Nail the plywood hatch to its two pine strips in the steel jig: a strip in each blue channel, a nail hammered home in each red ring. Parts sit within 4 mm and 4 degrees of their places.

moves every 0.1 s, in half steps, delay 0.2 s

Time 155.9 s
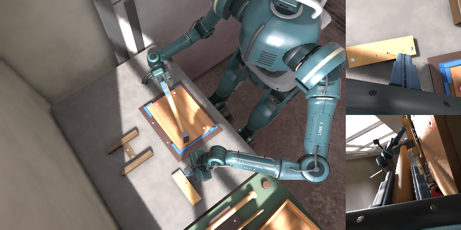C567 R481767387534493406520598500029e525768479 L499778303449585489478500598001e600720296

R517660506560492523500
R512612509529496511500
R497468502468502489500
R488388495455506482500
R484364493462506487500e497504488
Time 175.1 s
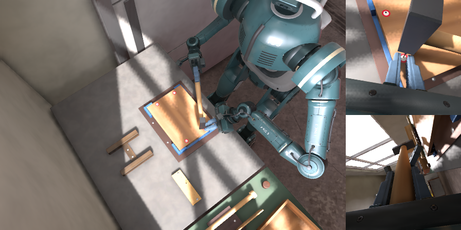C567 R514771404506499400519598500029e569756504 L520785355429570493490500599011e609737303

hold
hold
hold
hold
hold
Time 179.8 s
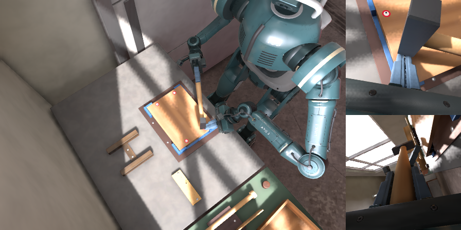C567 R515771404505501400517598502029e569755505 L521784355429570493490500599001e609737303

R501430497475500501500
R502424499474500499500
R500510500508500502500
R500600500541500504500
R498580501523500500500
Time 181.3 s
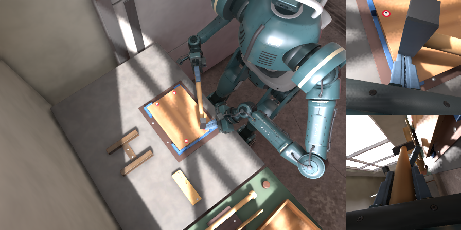C567 R515769404505503400514599503029e569755506 L521785355429570493490500599009e609737303

L504498500
R506494499490500499500 L527490498501500497500
R512488500486500499500 L552482493
R509454499478502499500 L559472466501500490500
R500436500478502499500 L548470435502498483500
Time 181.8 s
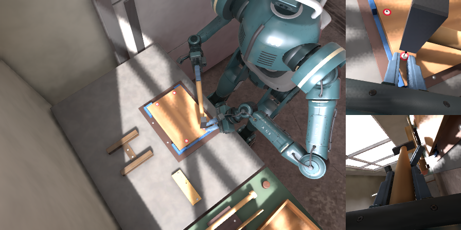C567 R516768404505499400514599500029e571755505 L524783355430571493490500600014e614735302

R502510499507498500500 L512480417502496483500
R507594500536496502500 L478496411502496487500
R504562502514498501500 L455504410502496492500
R498484501481502499500 L447510413500494493500
R493434500476504498500 L444512415500494493500
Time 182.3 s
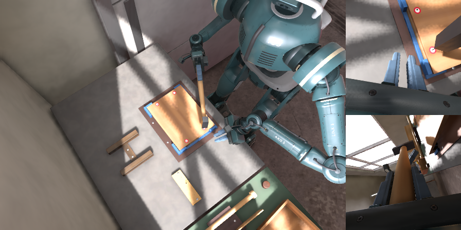C567 R517770404506503400513599504029e570754506 L528779336439579492488500599014e621720296

R496422500471502498500 L443510417501494495500
R502506499505498501500 L445510416501494495500
R509590499537496504500 L445512416500494493500
R504558502514498501500e483494514 L446512418500494493500
R497478502477502497500e513506486 L449510423500494496500
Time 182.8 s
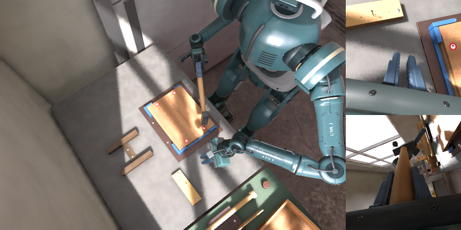C567 R517767404505502400514599503029e569753508 L513782313445583490482500598014e611718294

R490422499470504496500e515504487 L459508433500496496500
R493406500467502498500e516506484 L470504453
R502510499510498501500e490496510 L483502475499498498500
R512618500549494504500e463490533
R508598502529496502500e482498513
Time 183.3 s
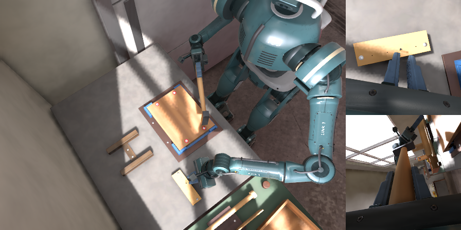C567 R516759404504490401514598490029e570753507 L502784296449585489479500598014e602717295

R501526502493502500500e515510482
R498506501495504499500e513504490
hold
R499506503505500501500
hold
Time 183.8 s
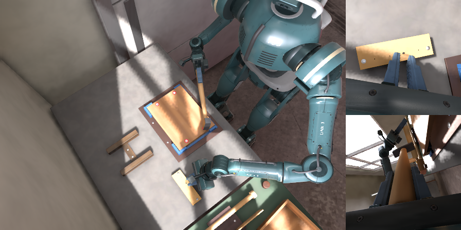C567 R517772404505501400514599501029e569754506 L501784296449585488478500598014e602717295

hold
R495484503499504494500
R490458503490508487500
R487418501475508489500
R488410500471506494500
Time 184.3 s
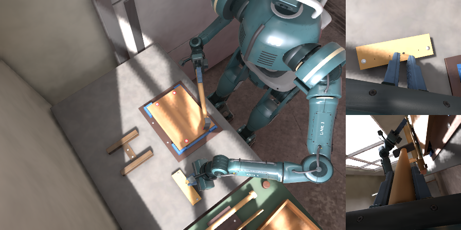C567 R516771404503501400517599502029e570753508 L501784296449585488478500598014e602717295

R503510498509498499500
R516612500546492503500
R510574501520496502500
R496474500474502499500
R484412500463506496500
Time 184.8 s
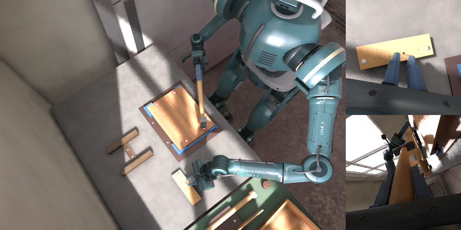C567 R517771404503508400519598508031e569752509 L501784296449585488478500598014e602717295

R484394500467506498500
R503518501517498502500
R523640503560490504500
R516614504537494504500
R504530502491502501500
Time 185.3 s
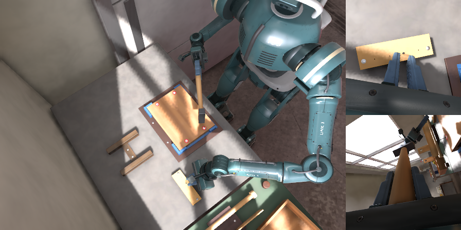C567 R515766404501503400520598504029e567751511 L501784296449585488478500598014e602717295

R497504502490504499500
hold
hold
hold
R498484501497500502500
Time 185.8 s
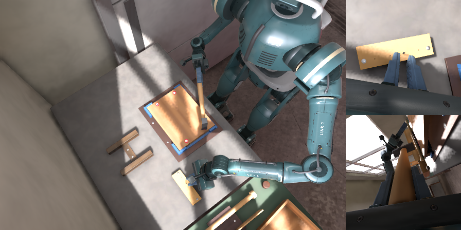C567 R516773404501501400520598501029e571753507 L501784296449585488478500598014e602717295

R494454501486502504500
R486404499470504501500
R483396498467504498500
R505514497513496502500
R526636501556488505500
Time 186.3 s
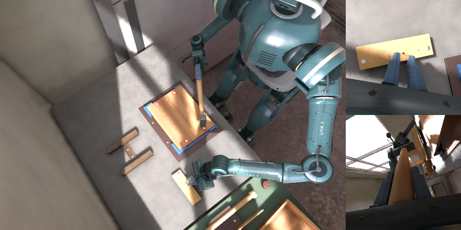C567 R514760404499490401518598490029e572753506 L501784296449585488478500598014e602717295

R517592506526494501500
R495476503471506498500
R479410500461510497500
R478392499467506498500
R504516500517496502500
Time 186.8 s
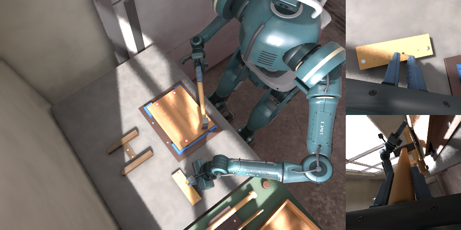C567 R515767404500495400518598495029e572753506 L501784296449585488478500598014e602717295

R527640503560488504500e438476557
R519616505537494504500e465488532
R502530503489502502500e521510481
R497504502490504499500e520506484
hold
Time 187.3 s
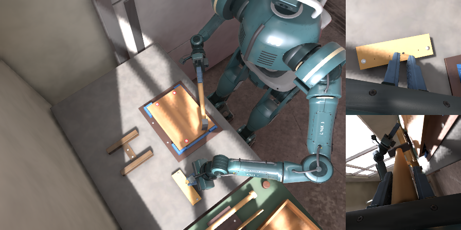C567 R517774404502505400517598506032e568752509 L501784296449585488478500598014e602717295

hold
hold
R497484502496502500500
R492454502487502501500
R484404500469504499500
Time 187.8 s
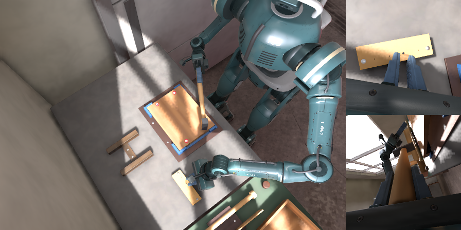C567 R516773404501501400517599501029e569752509 L501784296449585488478500598014e602717295

R483396498466504497500
R503514498513496502500
R529636502556488505500
R519592505527494503500
R495476503471504498500
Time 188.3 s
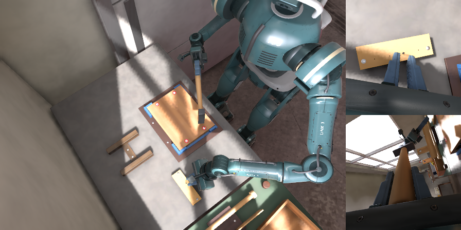C567 R515767404502502400516599503029e565750513 L501784296449585488478500598014e602717295

R477410500460510495500
R477394497467508498500
R504516500517496502500
R530640504560486504500
R522616506537492504500
